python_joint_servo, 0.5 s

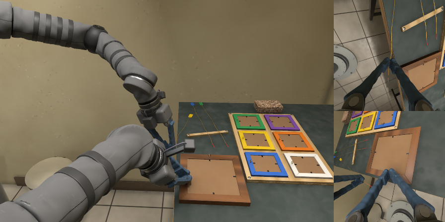R joints 64 37 -85 97 -147 53 -132, 633 -69 33, 51 39 -76, 24 -92 -32, 0. L joints 69 27 -88 92 -150 85 -76, 603 80 9, 32 -7 -94, 82 -48 31, 0. Camera 561 -569 538, 5 86 -51, 100 -6 -1
right.servo_j([1.120, 0.651, -1.489, 1.697, -2.558, 0.930, -2.304])
right.gripper.move(0.000)
left.servo_j([1.204, 0.480, -1.534, 1.597, -2.611, 1.486, -1.323])
left.gripper.move(0.000)

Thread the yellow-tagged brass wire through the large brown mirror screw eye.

right.servo_j([1.113, 0.647, -1.490, 1.688, -2.559, 0.923, -2.303])
left.servo_j([1.217, 0.466, -1.422, 1.428, -2.506, 1.473, -1.251])
